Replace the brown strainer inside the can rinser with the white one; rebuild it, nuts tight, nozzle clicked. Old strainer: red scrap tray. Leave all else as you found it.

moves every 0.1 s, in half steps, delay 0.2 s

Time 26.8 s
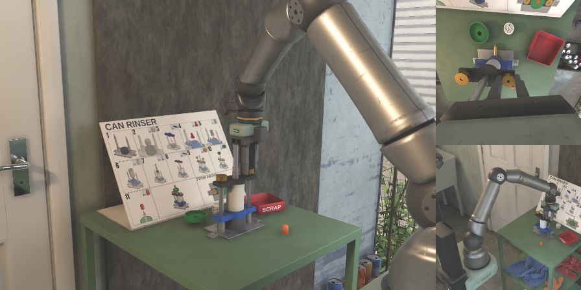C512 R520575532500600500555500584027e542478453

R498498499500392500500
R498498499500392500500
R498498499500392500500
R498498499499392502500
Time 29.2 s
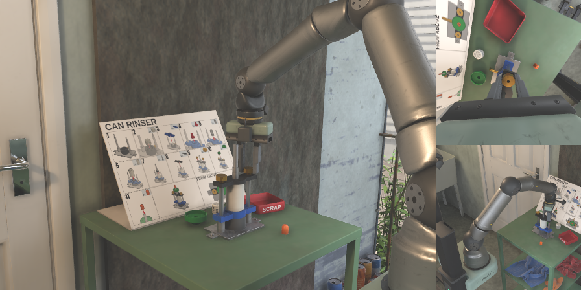C512 R520575532500600500596500471027e573477470

R498494499500392500500
R498494499498400499500e534516527
R498494499500440500500
R498494499500480500500
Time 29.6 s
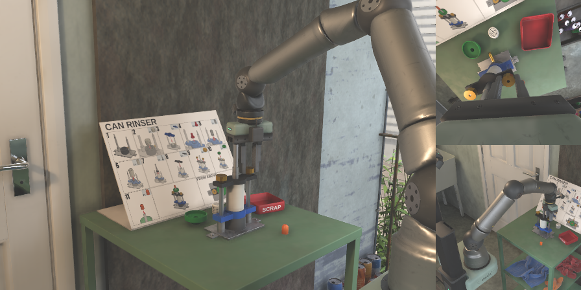C512 R520575532500600500586500551027e579479474

hold
hold
R498494499500502500510
R498494499500502500509
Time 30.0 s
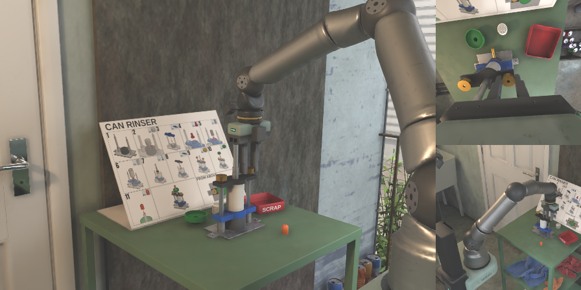C512 R520575532500600500576500565027e582480477

hold
hold
R502502501500508500500
R502502501500546500500
